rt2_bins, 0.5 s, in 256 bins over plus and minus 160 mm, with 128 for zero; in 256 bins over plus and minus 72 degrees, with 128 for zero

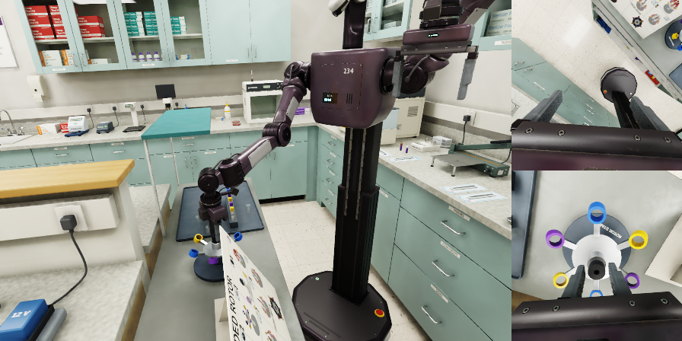R 624 -176 131, 0 0 -100, 17 98 0, 37. L 421 355 608, 0 0 -100, 0 -100 0, 110. Base. Camera 1098 518 684, -66 -66 -36, -70 72 -5

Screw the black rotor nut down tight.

0 129 128 127 128 128 166 169 128 128 128 128 128 128 0 128 128 128
